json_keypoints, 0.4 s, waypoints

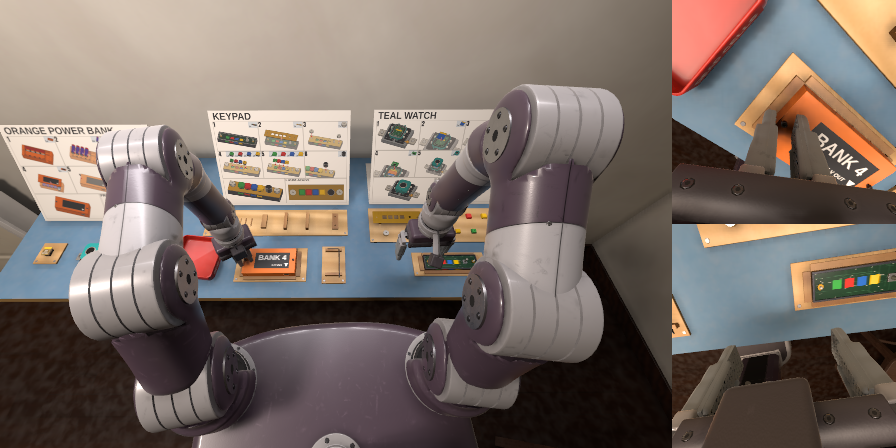R 339 -233 143, 0 0 -100, 0 -100 0, 94. L 395 236 48, 1 0 -100, 45 -89 0, 18. Base. Camera 12 -4 800, 54 -3 -84, -6 -100 0
{"right": {"points": [338.8, -232.9, 263.1, 339.3, -176.2, 143.0, 339.4, -290.2, 143.2]}, "left": {"points": [394.6, 236.3, 167.5, 403.9, 219.1, 47.6, 386.7, 253.3, 47.5]}, "base": [0.0, 0.0, 0.000]}

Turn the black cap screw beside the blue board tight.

{"right": {"points": [339.2, -233.0, 263.1, 339.2, -176.4, 142.9, 339.3, -290.4, 143.2]}, "left": {"points": [394.5, 231.0, 179.4, 408.6, 217.4, 59.5, 381.8, 244.8, 59.3]}, "base": [-0.2, 0.1, 0.000]}
